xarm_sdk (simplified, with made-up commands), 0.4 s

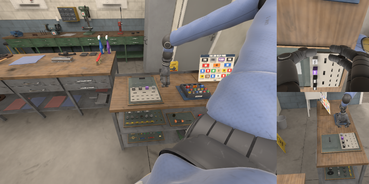R 559 -665 91, -5 2 -100, -84 54 5, 34, tips 0 -29 159, 15 28 160, -15 27 160. Base. Head -37 40. Camera 122 -60 611, 61 -46 -65, -61 -80 0
arm.set_servo_cartesian([558.5, -665.3, 91.1, 176.9, -0.7, -122.4])
arm.set_gripper_position(188)
arm.move_thumb(0.0, -28.7, 158.8)
arm.move_index(15.2, 27.6, 159.9)
arm.move_middle(-15.2, 27.3, 159.9)
base.move(0.0, 0.0, 0.0)
head.move(-37.3, 40.1)

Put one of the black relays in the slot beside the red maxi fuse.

arm.set_servo_cartesian([621.7, -584.9, 90.4, 177.3, -0.2, -122.4])
arm.set_gripper_position(189)
arm.move_thumb(0.0, -29.3, 159.2)
arm.move_index(15.2, 27.4, 159.8)
arm.move_middle(-15.2, 27.5, 159.9)
head.move(-37.1, 40.1)
